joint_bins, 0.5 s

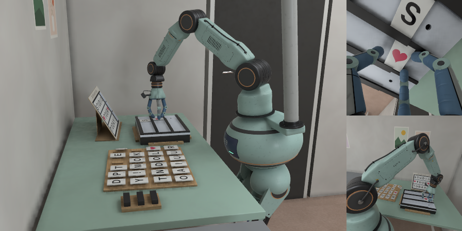R joints 52 44 91 14 47 29, 320 -412 68, 0 12 -99, -3 -99 -12, 49, tips 0 -49 146, 21 11 148, -21 12 147. Torso joints 290. Base. Camera 612 1329 541, -20 -94 -26, -98 21 0

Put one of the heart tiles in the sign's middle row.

125 124 137 129 122 129 87 128 128 128 128 127 128 128 128 128 128 128 128 128
